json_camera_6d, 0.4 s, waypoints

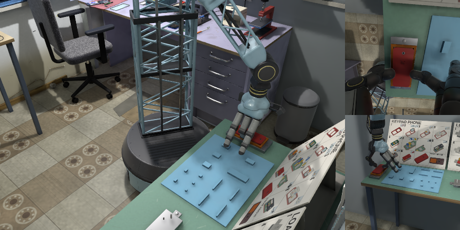R 291 64 1162, 0 79 62, -63 48 -61, 33, tips 0 -29 158, 30 120 161, 0 27 159, -30 119 162. Camera 798, 0 -79 -61
{"arm": {"position": [0.291, 0.064, 1.162], "rotation": [0.779, 0.385, -0.495, -0.627, 0.481, -0.613], "gripper": 0.033, "thumb": [0.000, -0.029, 0.158], "index": [0.030, 0.120, 0.161], "middle": [0.000, 0.027, 0.159], "ring": [-0.030, 0.119, 0.162]}}

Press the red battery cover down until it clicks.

{"arm": {"position": [0.284, 0.026, 1.148], "rotation": [0.778, 0.313, -0.545, -0.627, 0.448, -0.637], "gripper": 0.047, "thumb": [0.000, -0.037, 0.160], "index": [0.030, 0.125, 0.156], "middle": [0.000, 0.036, 0.162], "ring": [-0.030, 0.125, 0.156]}}
